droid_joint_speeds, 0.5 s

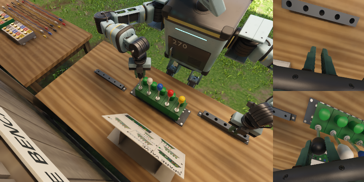R joints 110 38 -83 118 96 -96 47, 398 -132 235, 0 1 -100, -55 84 1, 30. L joints 95 82 -79 121 88 -90 38, 373 409 171, 0 -1 -100, 1 100 -1, 14. Torso joints 472. Base. Camera 811 170 904, -41 -33 -85, -59 81 -3

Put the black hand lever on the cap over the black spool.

[0.03, -0.01, -0.05, -0.01, 0.01, 0.03, 2.03, 1.00, -0.01, 0.00, 0.00, -0.01, 0.00, 0.01, 0.00, 0.87, 0.001, 0.000, 0.000, 0.000]
